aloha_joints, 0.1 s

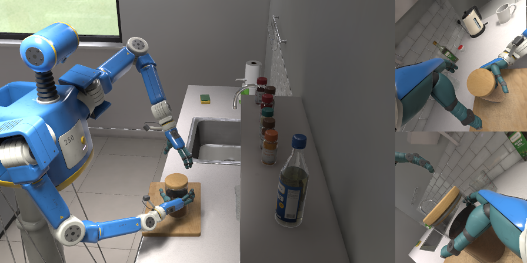R joints 16 2 -51 65 -21 21 124, 444 226 139, -17 99 1, 99 17 0, 96, tips 15 -23 117, 21 113 120, 4 113 122. L joints 92 97 -119 135 49 -25 46, 434 259 273, -1 1 -100, -84 54 1, 96, tips 15 26 115, 21 -120 116, 4 -120 116. Torso joints 881. Base. Camera 875 -1145 1239, -21 85 -49, 97 24 0
[1.598, 1.694, -2.076, 2.359, 0.859, -0.443, 0.805, 1.00, 0.015, 0.026, 0.115, 0.021, -0.120, 0.116, 0.004, -0.120, 0.116, 0.278, 0.043, -0.897, 1.133, -0.367, 0.371, 2.164, 1.00, 0.015, -0.023, 0.117, 0.021, 0.113, 0.120, 0.004, 0.113, 0.122, 0.881, 0.000, 0.000, 0.000]

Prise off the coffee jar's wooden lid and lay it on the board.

[1.489, 1.578, -1.989, 2.357, 0.653, -0.500, 1.045, 1.00, 0.015, 0.026, 0.114, 0.021, -0.120, 0.115, 0.004, -0.120, 0.116, 0.277, 0.043, -0.897, 1.135, -0.367, 0.371, 2.163, 1.00, 0.015, -0.020, 0.119, 0.021, 0.112, 0.120, 0.004, 0.113, 0.122, 0.881, 0.000, 0.000, 0.000]
